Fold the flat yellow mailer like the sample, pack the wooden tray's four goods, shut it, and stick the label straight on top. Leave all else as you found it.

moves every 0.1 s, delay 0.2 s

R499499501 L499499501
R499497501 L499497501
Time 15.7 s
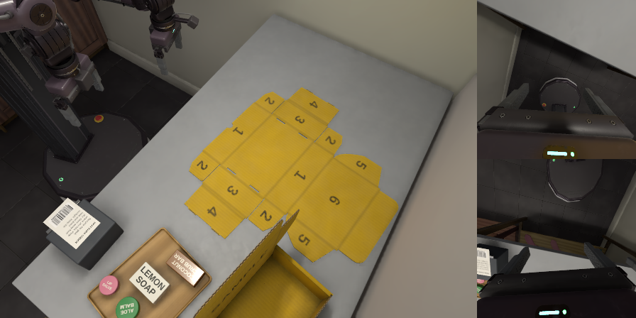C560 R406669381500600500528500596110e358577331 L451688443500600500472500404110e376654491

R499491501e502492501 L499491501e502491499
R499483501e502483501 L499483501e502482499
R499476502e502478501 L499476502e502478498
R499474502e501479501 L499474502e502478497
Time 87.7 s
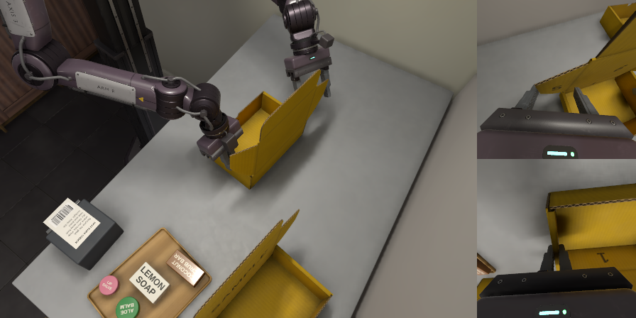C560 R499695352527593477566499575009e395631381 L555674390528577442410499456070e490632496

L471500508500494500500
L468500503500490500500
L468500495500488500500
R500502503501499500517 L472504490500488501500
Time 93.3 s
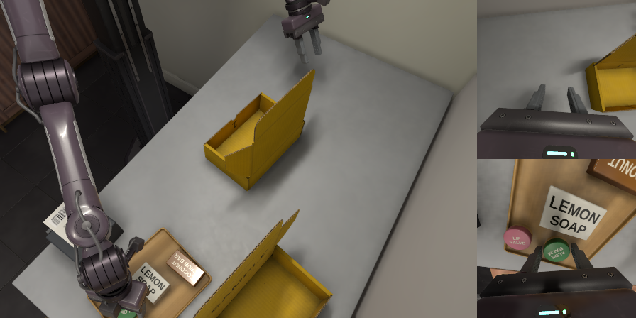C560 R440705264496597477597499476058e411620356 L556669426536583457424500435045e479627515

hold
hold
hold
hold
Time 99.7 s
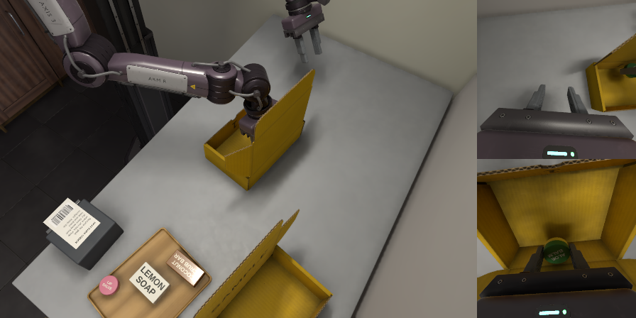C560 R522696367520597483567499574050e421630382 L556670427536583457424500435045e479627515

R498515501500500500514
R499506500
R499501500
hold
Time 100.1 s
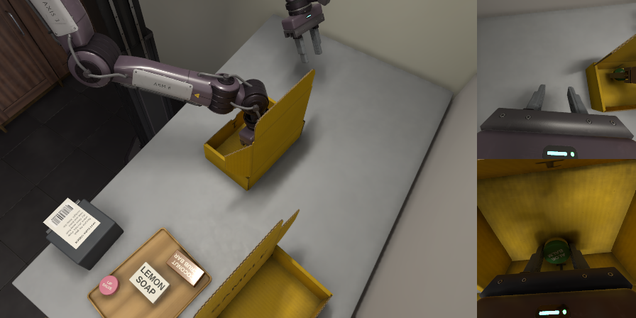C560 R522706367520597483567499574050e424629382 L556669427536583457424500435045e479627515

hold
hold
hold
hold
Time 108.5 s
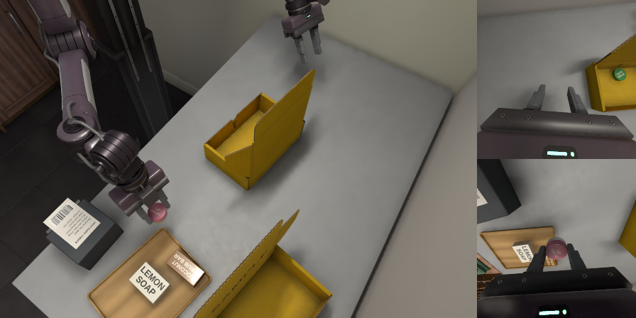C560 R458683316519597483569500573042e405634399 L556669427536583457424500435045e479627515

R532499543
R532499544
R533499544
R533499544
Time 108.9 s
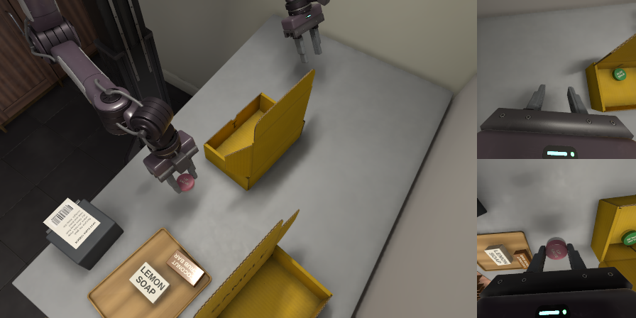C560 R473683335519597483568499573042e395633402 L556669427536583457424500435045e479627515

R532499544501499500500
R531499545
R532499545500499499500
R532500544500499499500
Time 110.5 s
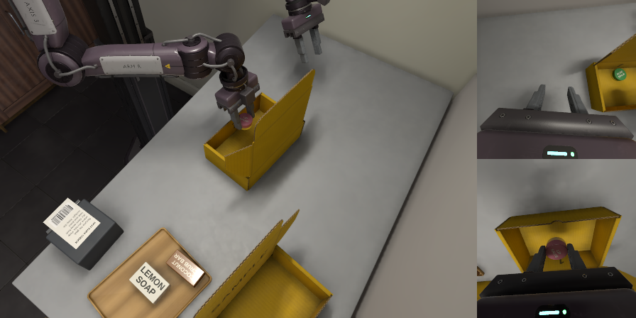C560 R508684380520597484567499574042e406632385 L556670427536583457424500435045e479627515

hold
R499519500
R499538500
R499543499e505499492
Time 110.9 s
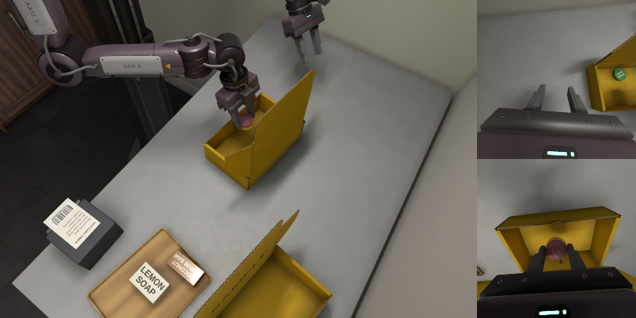C560 R508683380520597484567499574042e406632385 L556669427536583457424500435045e479627515

R500537499
R499526500
R498515501500499500513
R499506501
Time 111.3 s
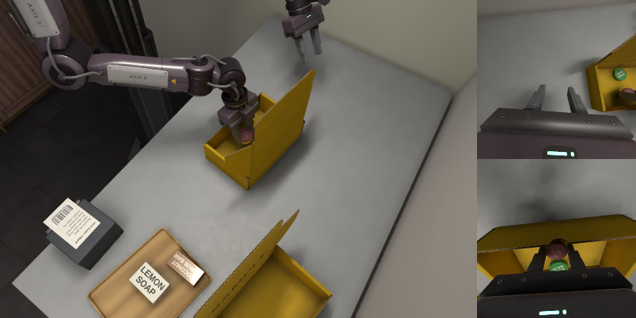C560 R508701380520597483567499574042e408632382 L556670427536583457424500435045e479627515

hold
hold
hold
hold
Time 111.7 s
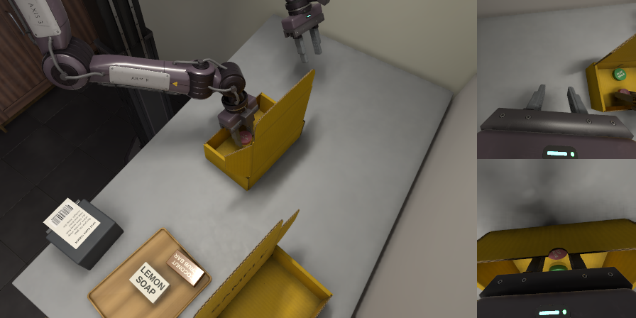C560 R508705380520597484567499575050e409632382 L556669427536583457424500435045e479627515

hold
hold
hold
R498500500
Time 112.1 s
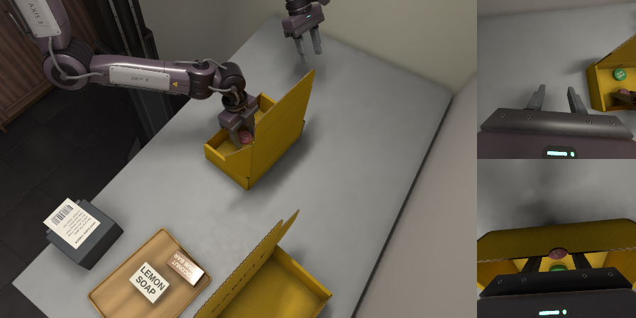C560 R508705380520597484567499575055e409632382 L556670427536583457424500435045e479627515

hold
R498500499
hold
hold
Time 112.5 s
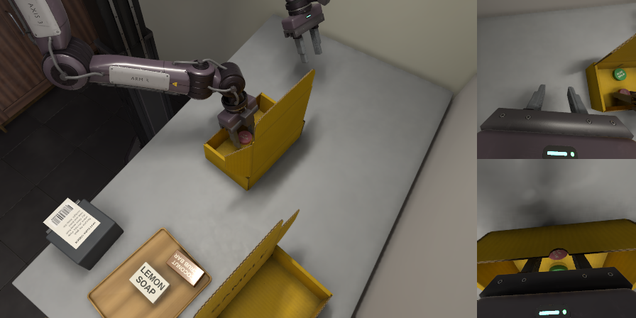C560 R508705380520597484567499575055e409632382 L556669427536583457424500435045e479627515

hold
R498487500
R498475500
R498471501
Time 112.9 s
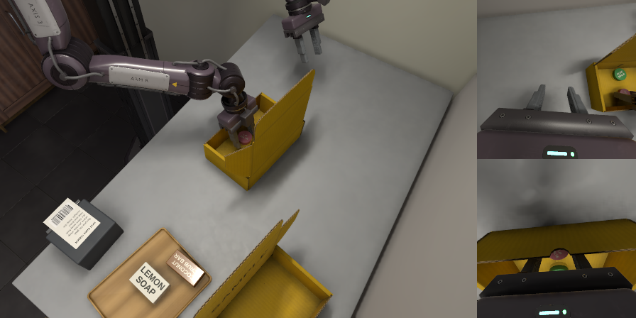C560 R508705380519597484567499575055e409632382 L556670427536583457424500435045e479627515

R498471500
R496463497
R492456492
R483463481
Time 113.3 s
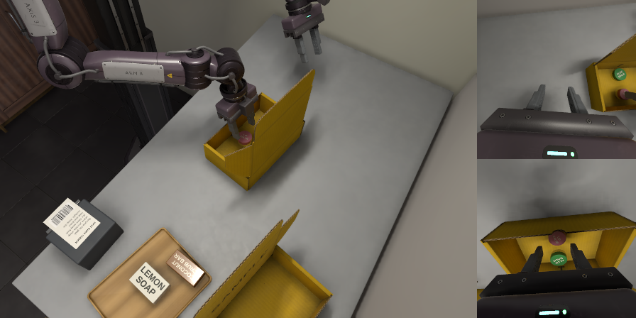C560 R507691380520597484567499575055e406632383 L556669427536583457424500435045e479627515

R474476469500500500516
R468489461
R467497458
R467500458
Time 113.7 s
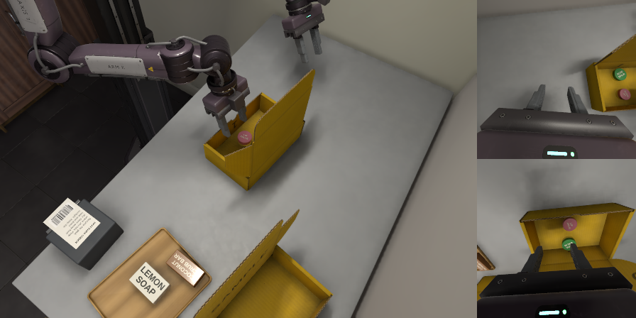C560 R499677370520597484566499575055e400633388 L556670427536583457424500435045e479627515

R468500459
R468500459500499500500
R468501458
R470503456
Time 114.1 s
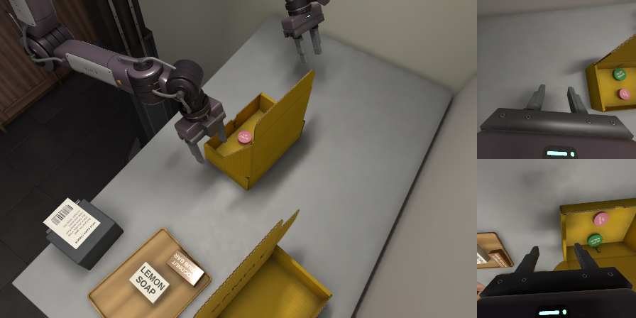C560 R485677351520597484566498575071e394633397 L556669427536583457424500435045e479627515

R472504455499500500500
R475505454
R477507453
R479508452
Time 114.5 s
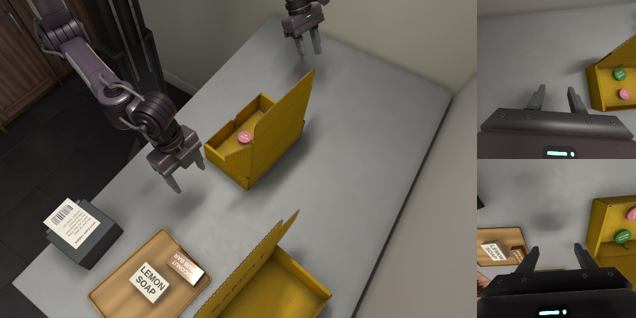C560 R472679332520597484565498576071e400633405 L556669427536583457424500435045e479627515

R480508452
R479508453499499500500e510498466
R479508453
R479508453
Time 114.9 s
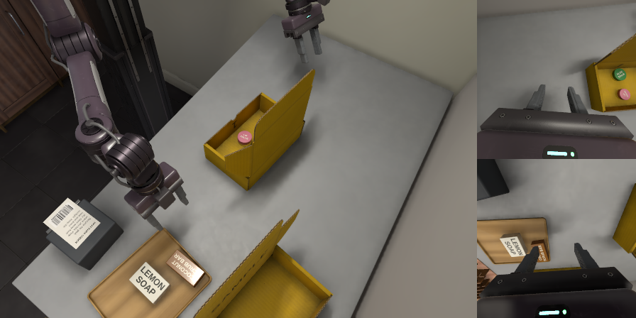C560 R464683313520597484565498576071e409634397 L556669427536583457424500435045e479627515

R480508453500500500500
R481508453
R482507456
R488503473
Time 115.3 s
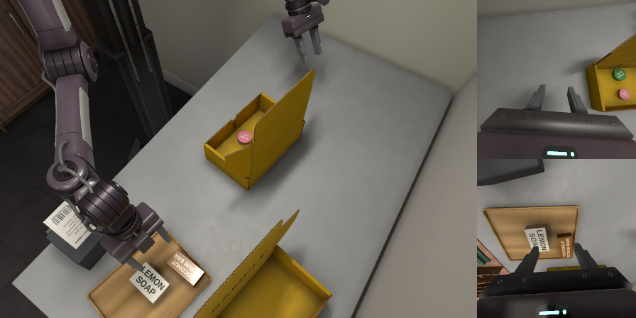C560 R455687289521597485564498577071e411631380 L556669427536583457424500435045e479627515

hold
R499498502
hold
R500499502
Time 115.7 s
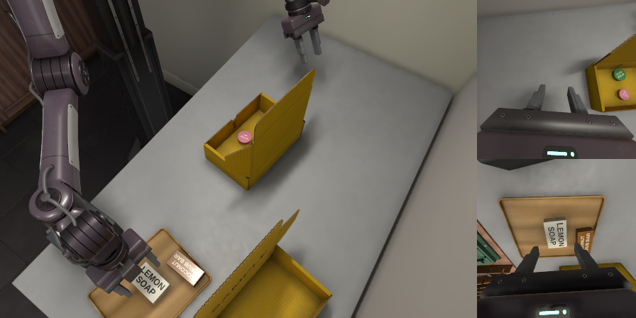C560 R451689279521597485564498577071e410628369 L556669426536583457424500435045e479627515

hold
R500500501
R501500502
hold
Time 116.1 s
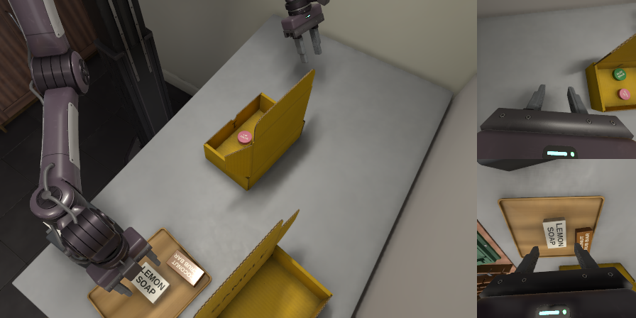C560 R451689279521597484564499577071e410628370 L556669427536583457424500435045e479627515

hold
hold
R501519499
R502537498500499500487
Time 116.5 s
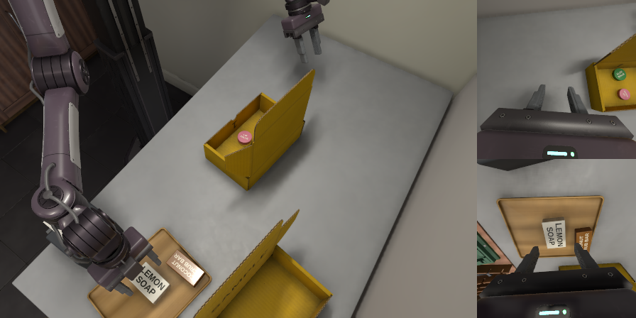C560 R451689279521597484564499576071e410628370 L556669427536583457424500435045e479627515

R500539499
R500531500
R499517501
hold
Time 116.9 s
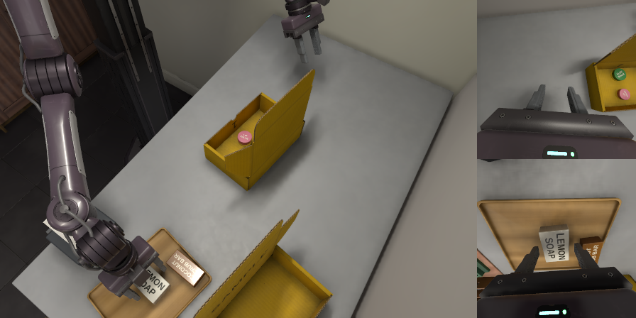C560 R452703279521597485564498577067e408626366 L556669427536583457424500435045e479627515

hold
hold
hold
hold
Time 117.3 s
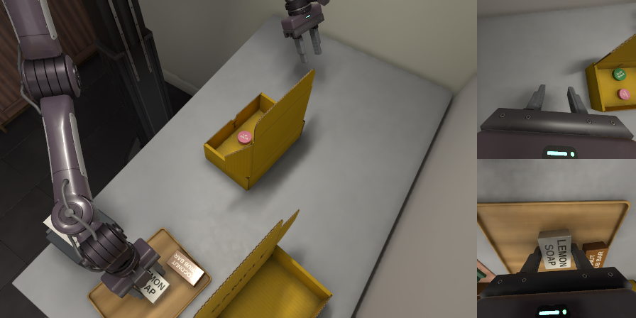C560 R452706279521597485564499577058e407626365 L556669427536583457424500435045e479627515

hold
R500499501
R500498501
hold
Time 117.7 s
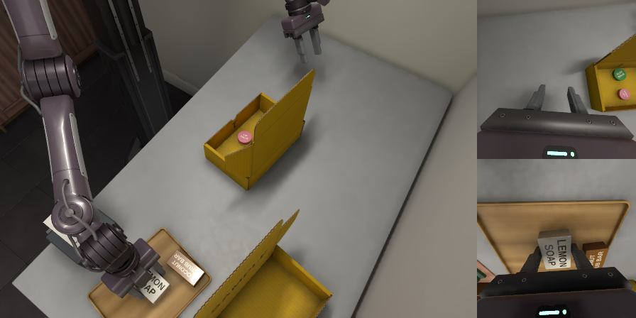C560 R452706279521597485564499577058e407626365 L556669427536583457424500435045e479627515

hold
hold
R500499501500500500497
hold
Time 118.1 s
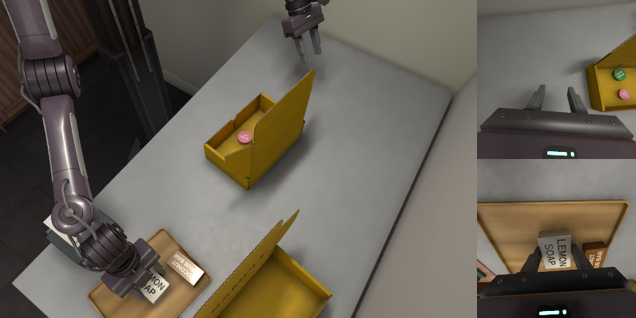C560 R452706279521597485564499577058e407626365 L556669427536583457424500435045e479627515

hold
hold
R499499501500500500497
hold
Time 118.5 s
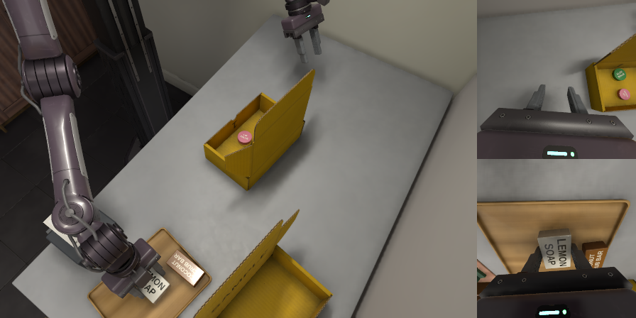C560 R452706279521597485564499577055e408626365 L556669427536583457424500435045e479627515

R499499501500500500497
hold
R500487501
R500466502
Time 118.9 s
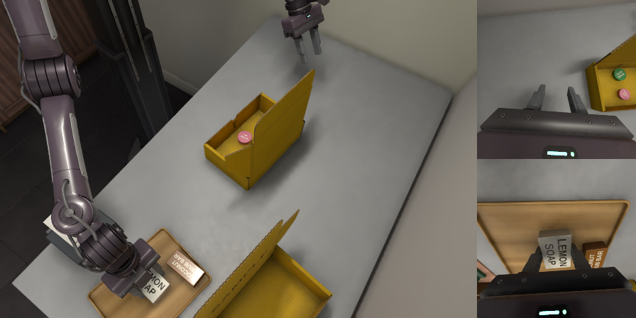C560 R452706279521597485564499577053e408626365 L556669427536583457424500435045e479627515

R502454508
R505454519
R510465532500501500500
R515480541
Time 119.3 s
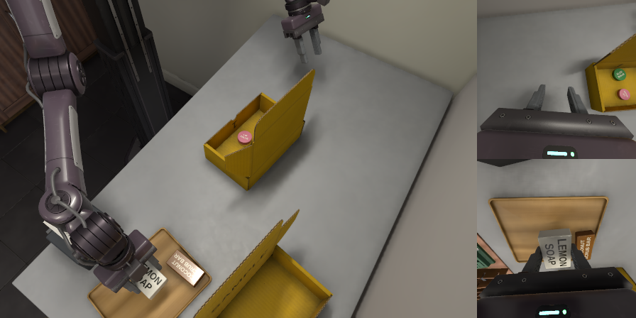C560 R452692281521597485564499577053e408627369 L556669427536583457424500435045e479627515

R518492547
R519497549
R518499549
R518499549500501500500
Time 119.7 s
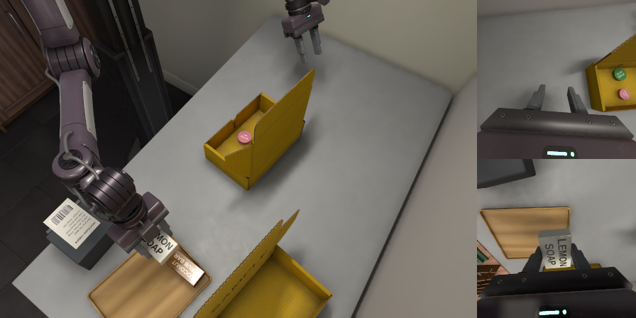C560 R458684296520597484565499576053e411632384 L556669427536583457424500435045e479627515

R518500548
R518500548
R519499547
R522499546
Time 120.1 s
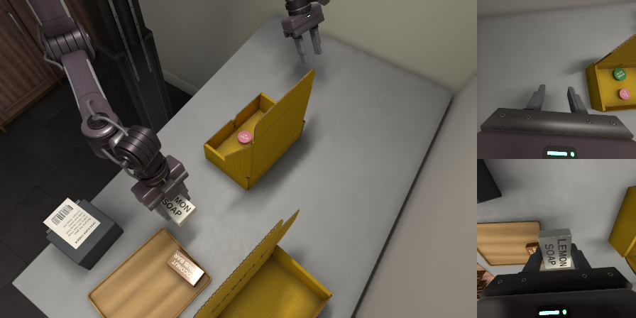C560 R468684320520597484565499576053e404634398 L556669427536583457424500435045e479627515

R526499544
R529499542
R531500540501501500500
R533499538
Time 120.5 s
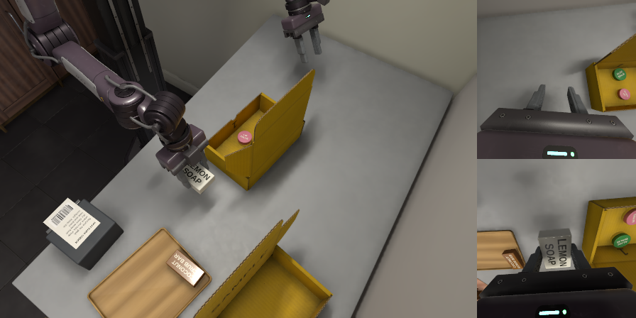C560 R478684340520597484565499576053e395633400 L556669427536583457424500435045e479627515

R534499537
R534499538
R534498538500500499500
R535498537
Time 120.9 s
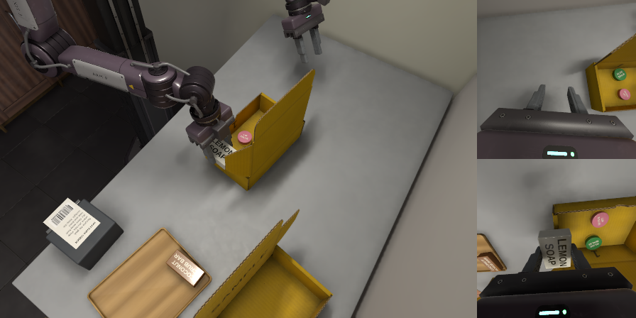C560 R493684357519597484566499575053e395633392 L556669427536583457424500435045e479627515

R535499537500500500500
R534499538
R534500538
R533502538
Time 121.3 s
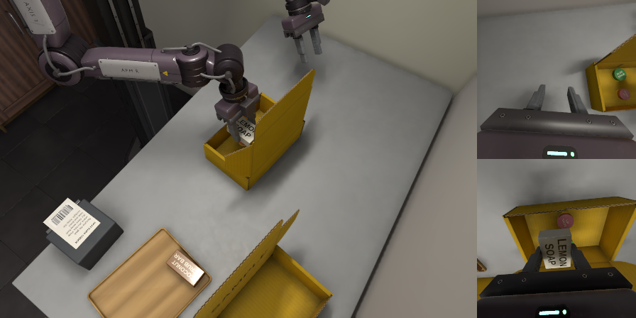C560 R509684374519597483567500575053e406633386 L556669427536583457424500435045e479627515

R525502529
R511500513500500499500
hold
hold
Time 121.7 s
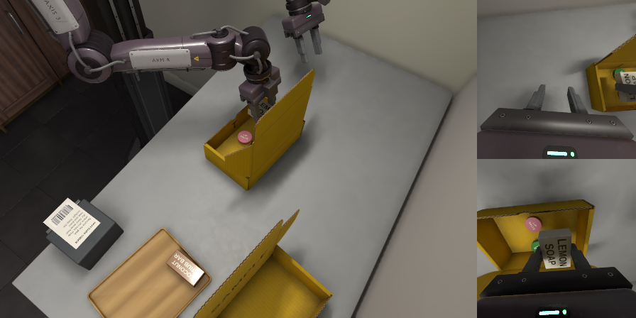C560 R522685388519597483567500575053e421631386 L556670427536583457424500435045e479627515

R498499500
R499510501
R500529501
R500540500
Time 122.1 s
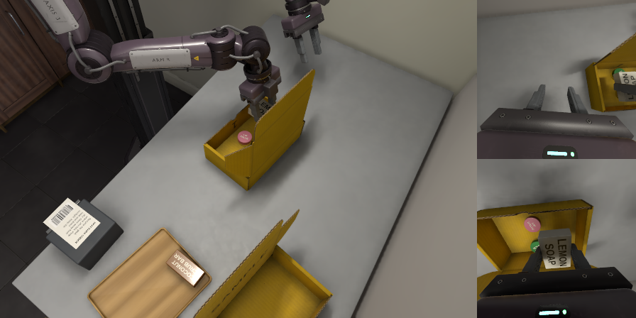C560 R522685387520597483567499575053e421631386 L556669427536583457424500435045e479627515

R499540500
R498532499
R498521500
R499510501500500500514
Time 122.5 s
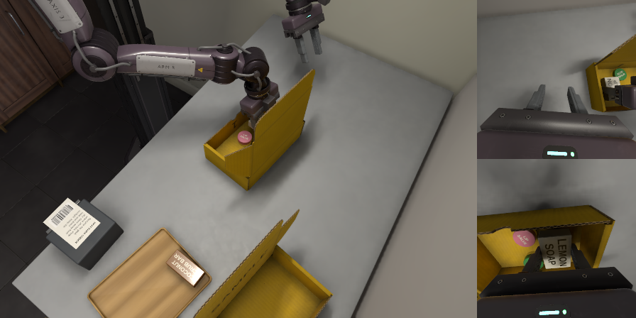C560 R523702388520597483567499575053e423630387 L556670427536583457424500435045e479627515

hold
hold
R498499499
hold
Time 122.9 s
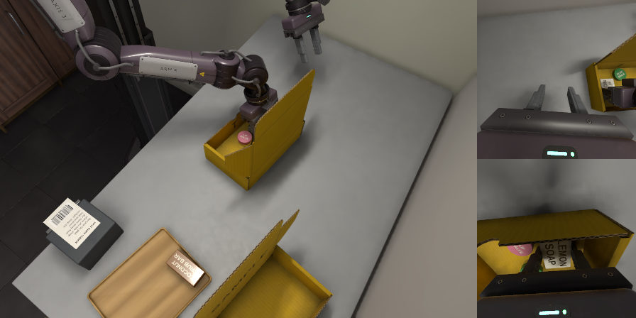C560 R523706388519597483567500575056e424630387 L556669427536583457424500435045e479627515

hold
hold
hold
hold
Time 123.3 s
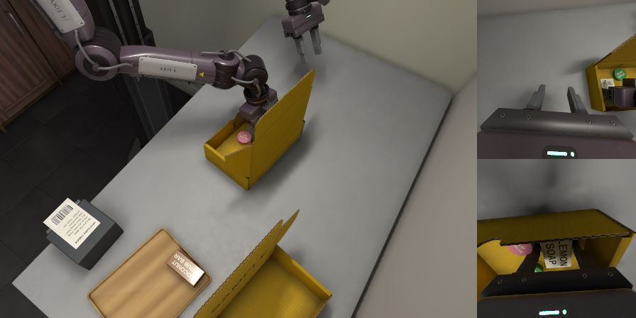C560 R522706387519597483567499575067e424630387 L556669427536583457424500435045e479627515

hold
R498500499
hold
hold
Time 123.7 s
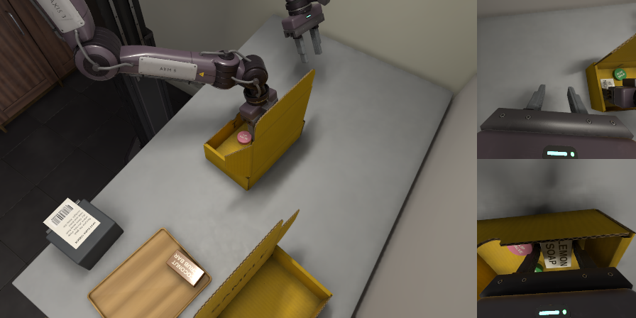C560 R522706387519597483567499575067e424630387 L556669427536583457424500435045e479627515

hold
R498487500
R498475500
R498471500
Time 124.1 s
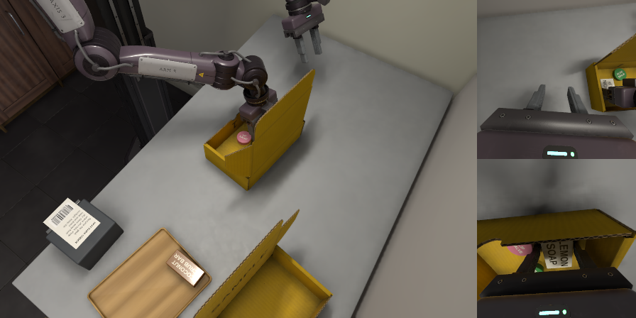C560 R522706387519597483567500575067e424630387 L556670427536583457424500435045e479627515

R497471500
R496462497
R492455492
R480463481
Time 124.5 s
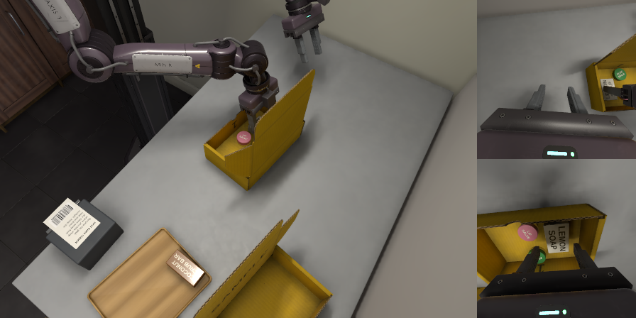C560 R521693387520597483567499575067e421631386 L556669427536583457424500435045e479627515

R469477470500500500495
R464489464500499500500
R462497461
R462500461500499500500
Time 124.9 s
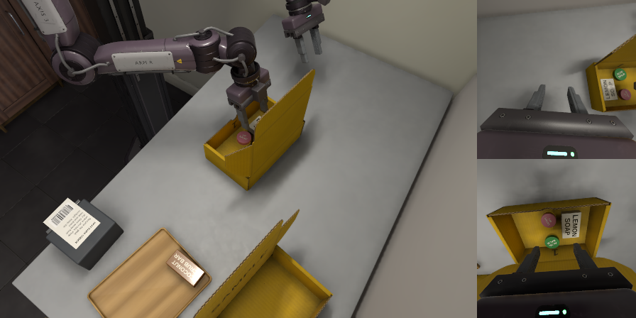C560 R512678378520597484566499575067e413632386 L556670427536583457424500435045e479627515

R463501462
R463501462500499500500
R463500462
R464500462
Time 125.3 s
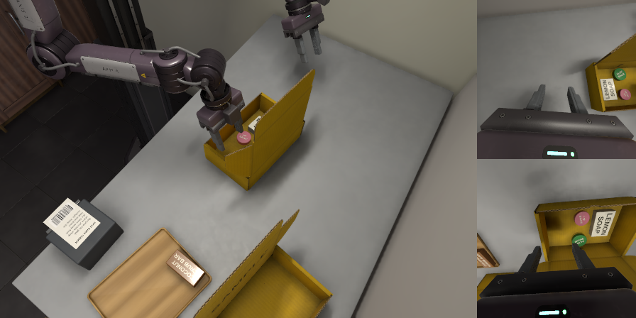C560 R496679360520597484565499576062e399633391 L556669427536583457424500435045e479627515

R465501460499499500500
R469502457
R473504455500499501500
R480506452e524502491
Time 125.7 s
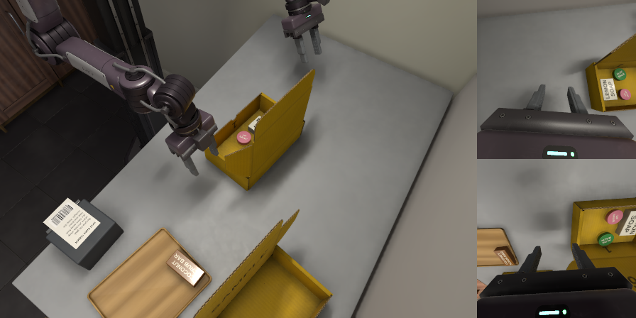C560 R480679343521597484564499577062e395633402 L556669427536583457424500435045e479627515

R487508450e524501479
R492509448500499500500e522500471
R495509449e519498465
R495509448
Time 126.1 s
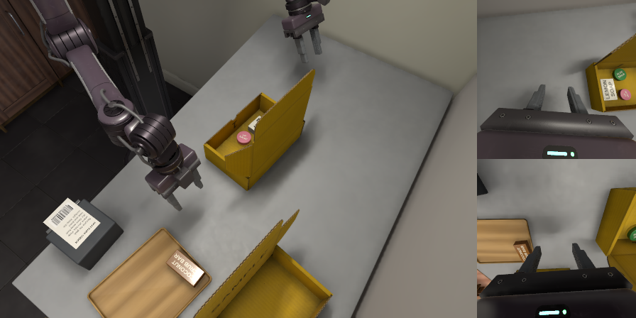C560 R473682321520597485563499578062e405634400 L556669427536583457424500435045e479627515

R495509448499499500500
R496508449
R496508453
R497504471
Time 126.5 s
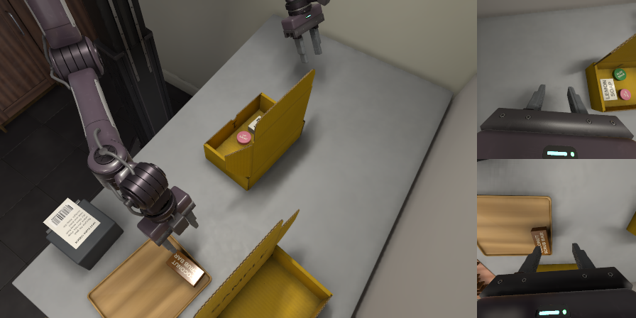C560 R471687298521597486561499579062e413632383 L556669427536583457424500435045e479627515

R498500491
hold
hold
hold
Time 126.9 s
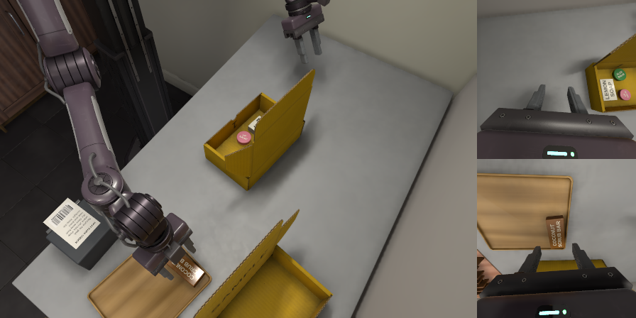C560 R471689287521597485561499579062e415628372 L556669426536583457424500435045e478627515

hold
R500500500
R501500501
hold
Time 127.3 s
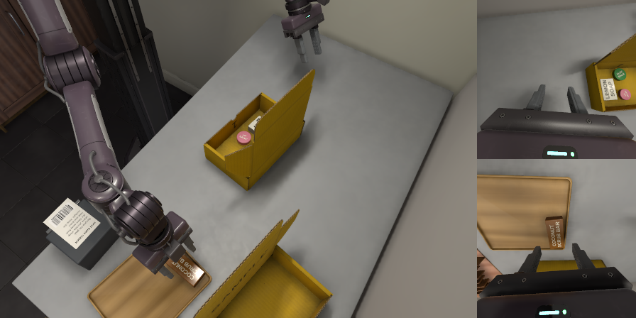C560 R471689287521597485561499579062e415628372 L556669427536583457424500435045e479627515

hold
R499499501
hold
R500510499
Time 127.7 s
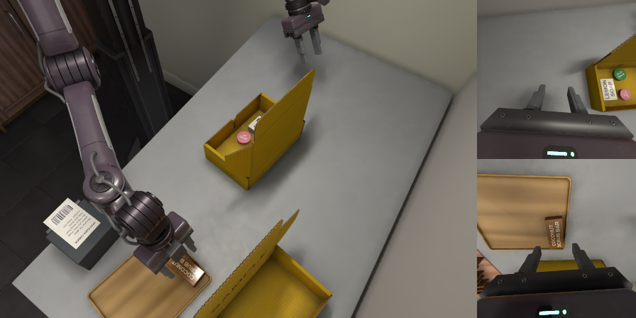C560 R471689288521597485561499579062e415628372 L556669427536583457424500435045e479627515

R503529498500499500500
R504536498500499500485
R501529498
R499517500
